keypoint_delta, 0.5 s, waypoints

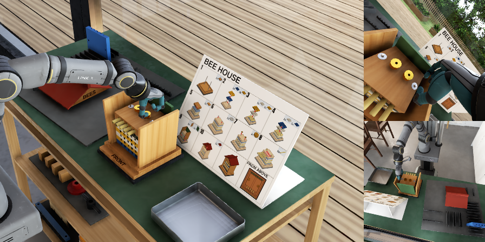R -78 945 1278, -1 100 0, 76 1 64, 16, tips 14 18 90, 15 57 91, 5 37 62. Base. Camera 1131, 0 60 80, 100 -1 0

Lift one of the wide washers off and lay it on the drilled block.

R500525499504500503498499497t500502500i500502500m500500500 B500500500
